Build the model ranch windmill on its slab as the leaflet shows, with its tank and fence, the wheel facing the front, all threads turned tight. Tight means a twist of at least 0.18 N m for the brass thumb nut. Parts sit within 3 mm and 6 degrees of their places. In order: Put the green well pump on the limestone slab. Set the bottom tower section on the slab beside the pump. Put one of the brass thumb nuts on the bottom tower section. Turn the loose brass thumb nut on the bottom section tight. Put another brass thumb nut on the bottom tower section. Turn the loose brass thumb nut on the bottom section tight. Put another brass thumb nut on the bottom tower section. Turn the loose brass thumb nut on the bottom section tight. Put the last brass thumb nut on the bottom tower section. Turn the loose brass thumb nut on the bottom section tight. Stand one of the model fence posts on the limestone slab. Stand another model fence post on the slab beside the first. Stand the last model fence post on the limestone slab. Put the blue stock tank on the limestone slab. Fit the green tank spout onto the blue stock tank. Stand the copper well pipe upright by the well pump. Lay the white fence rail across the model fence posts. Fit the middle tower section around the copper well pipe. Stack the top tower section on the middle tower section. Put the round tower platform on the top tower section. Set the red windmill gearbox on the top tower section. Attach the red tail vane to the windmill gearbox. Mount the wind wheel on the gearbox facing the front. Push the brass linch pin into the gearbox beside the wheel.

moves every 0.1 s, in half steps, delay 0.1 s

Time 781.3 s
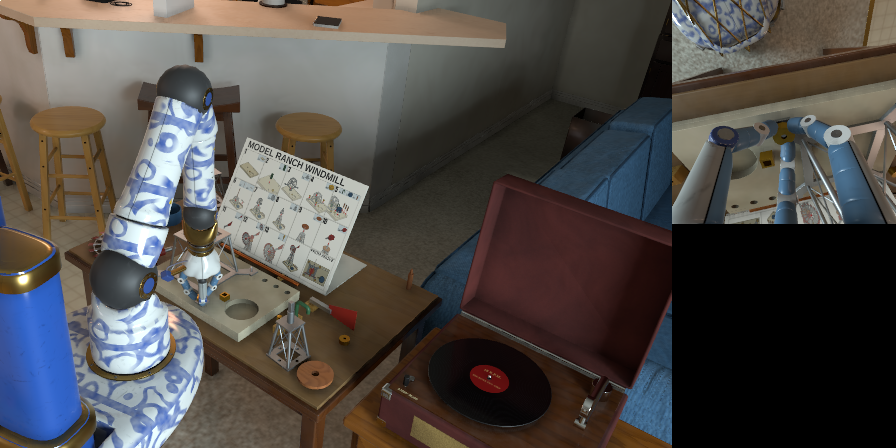C531 R441740559497599514478486597018t500484645i515504645m487513646e442601523

R500498500500528500500t501522488i467495480m525474477
R500498500500532500500t501523487i466494478m526473475
R500498500500524500500t501523487i466495478m526472475
R500498500500516500500t501523487i466496478m525472475
R500498500502514499500
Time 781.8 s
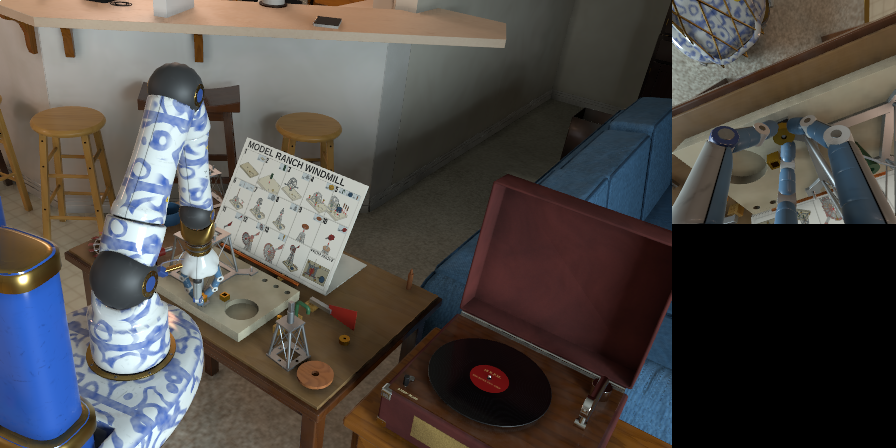C531 R441740559500599514499486599017t500484645i515504645m487513646e438601524

R502498499502514499500t501522487i465497478m525471475
R503498501501514502500t501522487i465498478m524470475
R503498501501514502500
R502498499500514500500t501522487i464499478m524469474
R500498500500514500500t501522487i464500478
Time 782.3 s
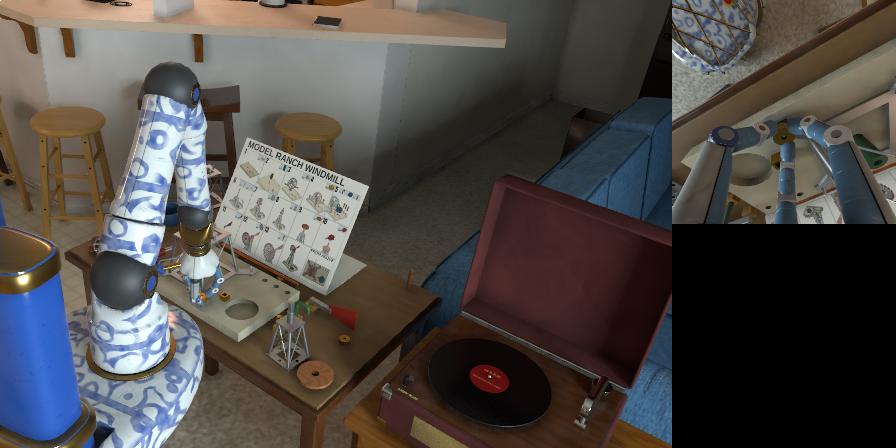C531 R441740559501599515510485598017t500484645i515504645m487513646e436601524

R500500500500500500500t501522487m524468474
Rt501522487i464501478
Rt502522488m524467474
Rt502522488i464501479
Rt502522487m524467473
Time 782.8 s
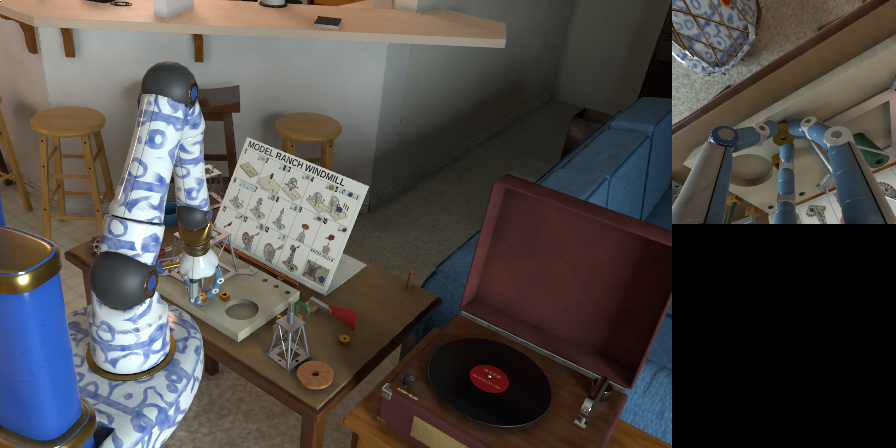C531 R440740559501599515511485598017t500484645i514505645m486512646e436601524

Rt501519490i468497481m526473476
Rt501508496i487498494m512489493
Rt500499500i501500500m502502500
Rt500499500m500502500
Rt500498500i501502500m499501500
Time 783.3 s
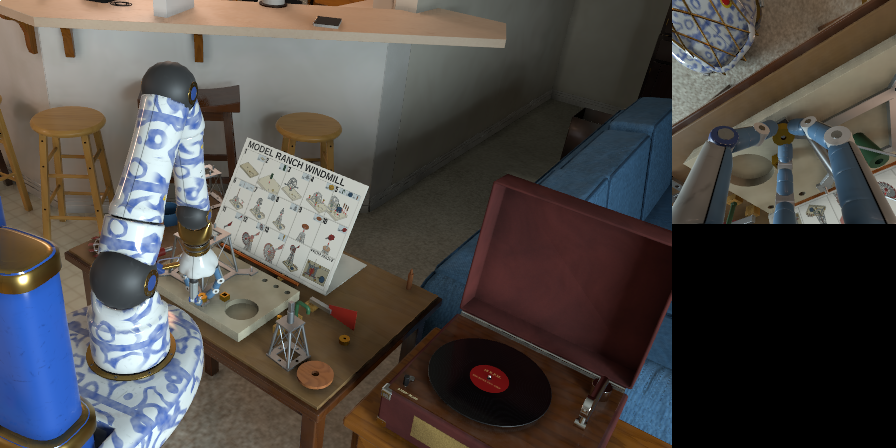C531 R440740559501599515511485598020t500483645i516505646m484512647e436601524

Rt500498500i501502500m498501500
Rt500496500i503504500m496502500
Rt500492500i507507500m494502499
Rt500493501m495501500
Ri505504501m496499500
Ri502502501
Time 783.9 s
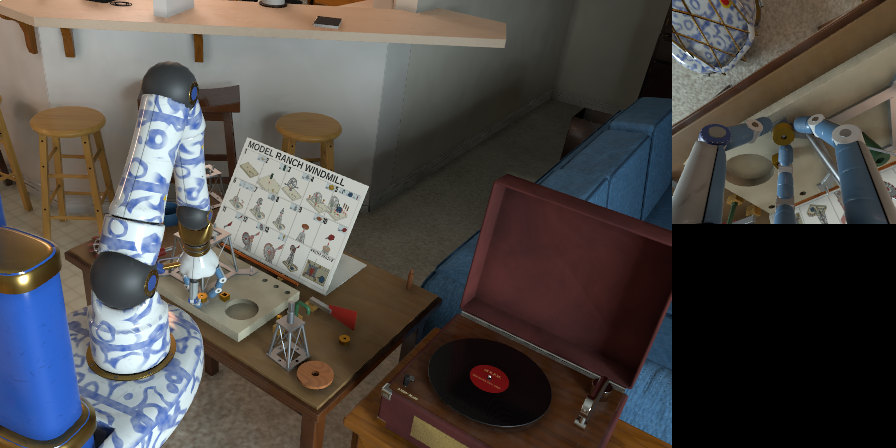C531 R441740559501599515511485598036t500474646i522512646m478515647e436601524

hold
R500496500
R501480497
R503460493
R514446489498502501500
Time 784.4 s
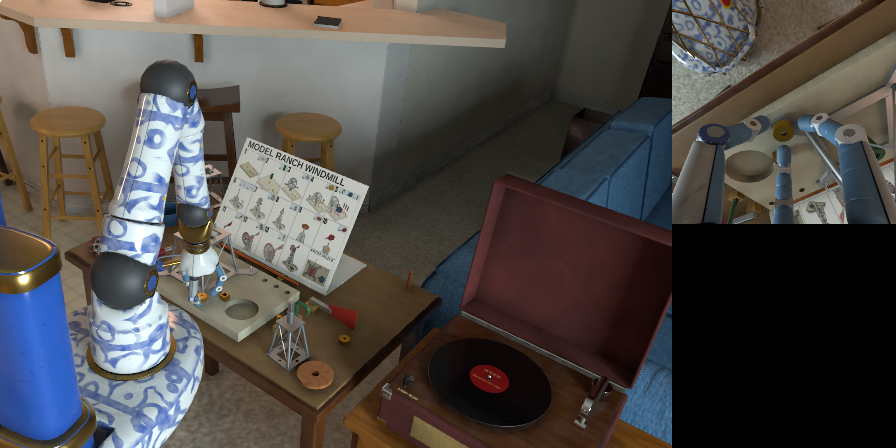C531 R441735558501599515511485598038t500473646i524513647m477513647e435598520

R531438486497506502500
R555440482496510500500
R574448483496512500500
R589458485494512501500
R595466486494512501500
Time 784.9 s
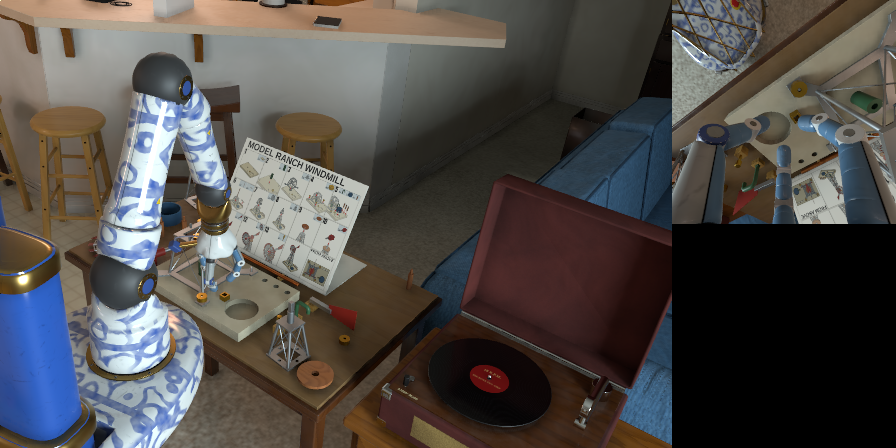C531 R456721553501599511520489597038t500473646i524513647m477513647e439592505

R598474487496514500500
R599480488496514500500
R602488491496514500500
R602494491496514500500
R603500488496516500500
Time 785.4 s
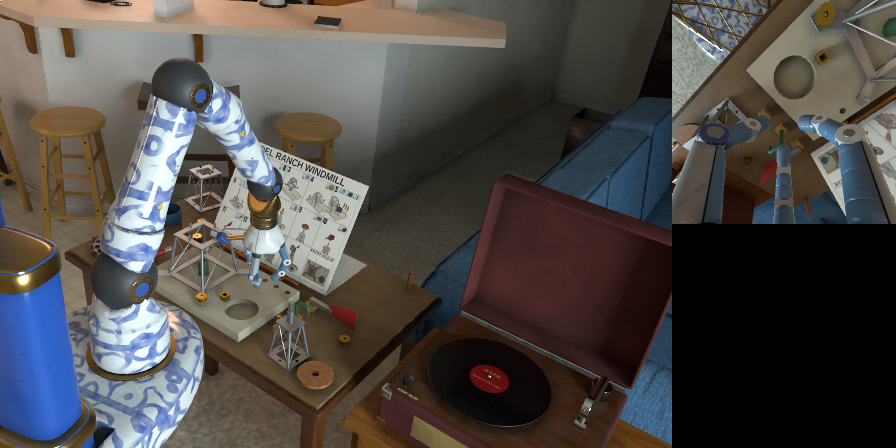C531 R483716549501600507532493594038t500473646i524513647m477513647e448594504

R600506487496516500500
R601514485496516498500
R597522482496516498500
R594530477497518499500
R590538475497518499500
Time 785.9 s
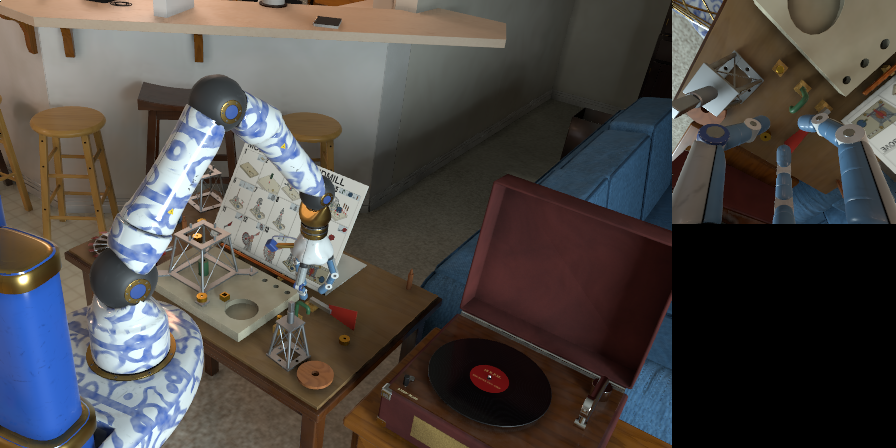C531 R510721544500600503547497588038t500473646i524513647m477513647e463602508

R582548473497516499500
R570556473497516499500
R552560477499516498500
R534558483499514498500
R518550491499510498500
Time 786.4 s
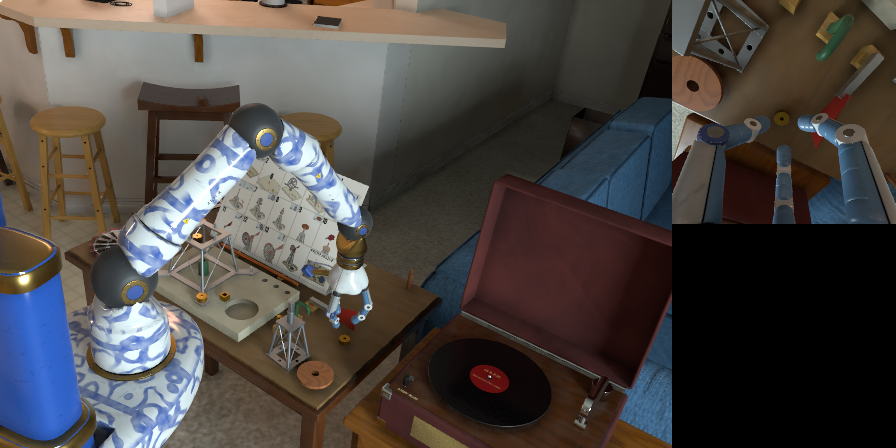C531 R527735537500600501559499581038t500473646i524513647m477513647e477614511

R507540496
R502524499
hold
hold
hold
hold
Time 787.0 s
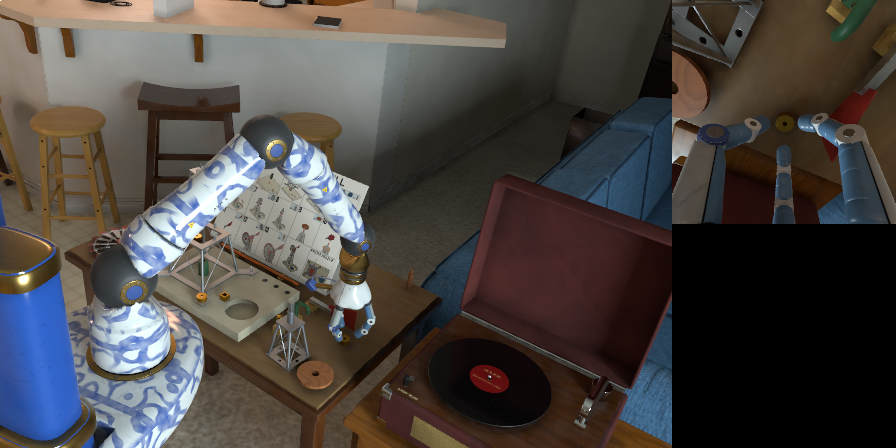C531 R528741537501600501561499580038t500473646i524513647m477513647e480618513

R498510501499486498500
R497520502499476498500
R498528501500478500500
R500528500502488499500
R498518501
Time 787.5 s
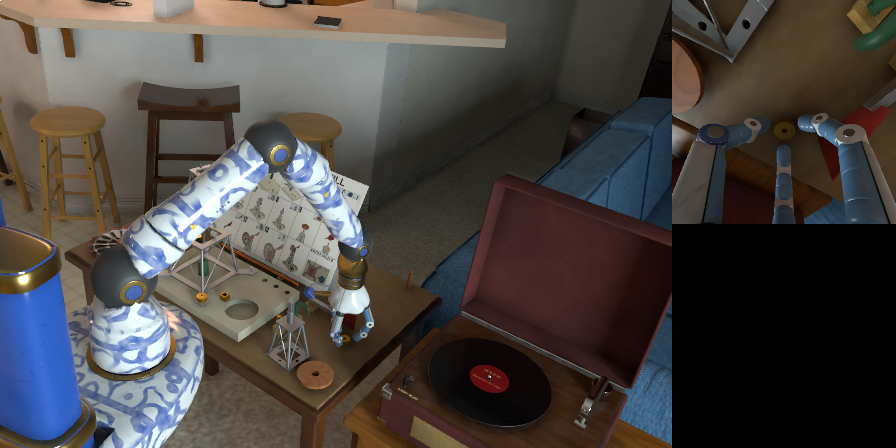C531 R528745537501600500549499587038t500473646i524513647m477513647e481620513

R498506501500498500500
hold
hold
Rt500502501i497499500m503498500
Rt500504501i495498500m505497500
Rt500504500
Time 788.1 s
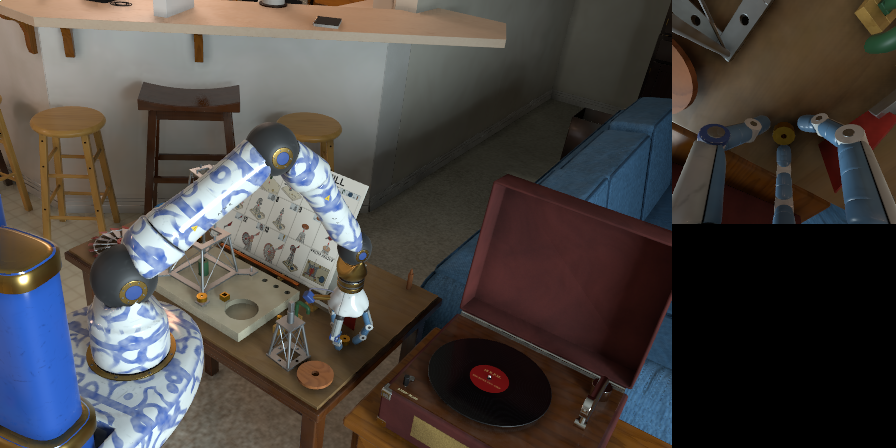C531 R527747537501600500548499588034t500475647i522513647m479512647e482621513

Rt500506500i496497500m505497500
Rt500506500i496497500m505497500
Rt500505500i496497500m505497500
Rt500506500i495498500m501499500
Rt500500499i495497500
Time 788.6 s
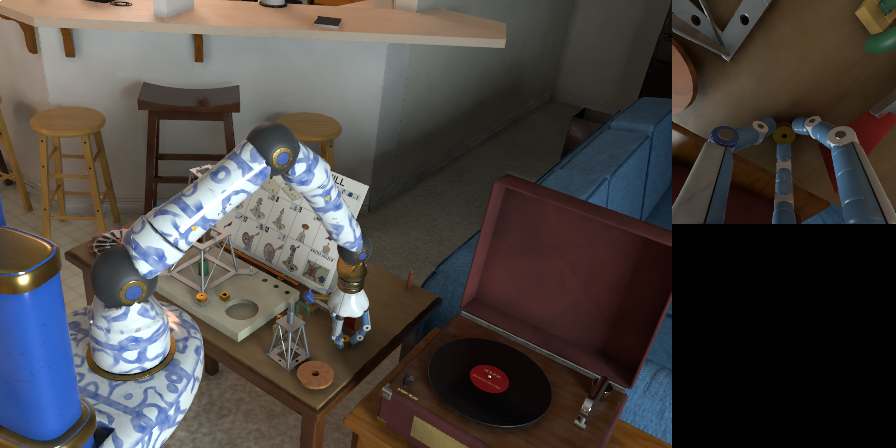C531 R527747537501600500548499588022t500481648i516509647m483510648e482621513

Rt500505498i495497498m507496497
Rt500508496i491495495m512493494
Rt500510496i491495494m513493494
hold
hold
R498474501500506500500m511493494
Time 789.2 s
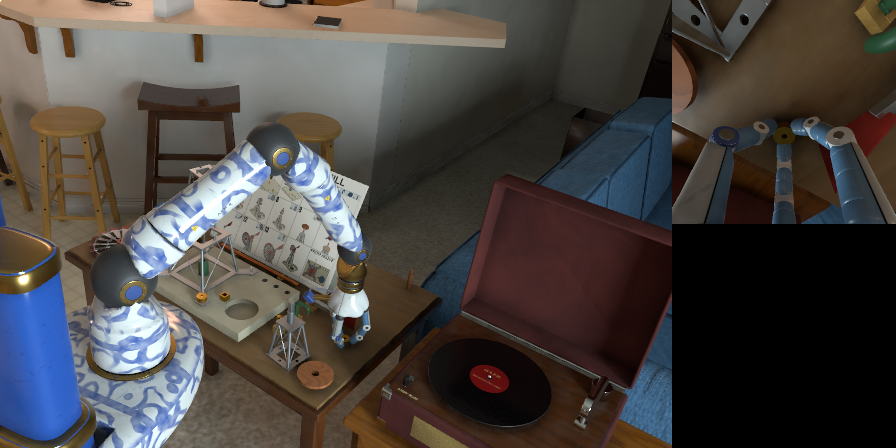C531 R528747537501600500548499588020t500482647i516509646m484510647e482621513

R494450506500512500500
R482434520500528500500
R468430539500546500500i490495495m511492494
R446436557500560500500
R432446568500566500500t500510495i488494494m513491493
